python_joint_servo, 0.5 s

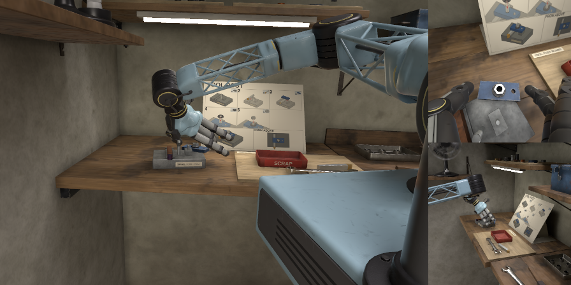R joints 17 77 72 97 61 -90 27, 852 199 64, 58 -40 -71, -57 -82 0, 106, tips 0 -65 176, 30 122 159, 0 64 178, -30 124 157. Torso joints 536. Base. Camera -182 380 326, 94 -23 -24, -23 -97 4
arm.servo_j([0.300, 1.337, 1.265, 1.685, 1.057, -1.574, 0.469])
arm.gripper.move(0.106)
arm.move_thumb(0.000, -0.065, 0.176)
arm.move_index(0.030, 0.122, 0.159)
arm.move_middle(0.000, 0.064, 0.178)
arm.move_ring(-0.030, 0.124, 0.157)
torso.move(0.536)
base.move(0.000, 0.000, 0.000)

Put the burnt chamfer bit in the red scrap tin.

arm.servo_j([0.328, 1.287, 1.318, 1.782, 1.071, -1.533, 0.376])
arm.gripper.move(0.077)
arm.move_thumb(0.000, -0.053, 0.176)
arm.move_index(0.030, 0.125, 0.157)
arm.move_middle(0.000, 0.047, 0.178)
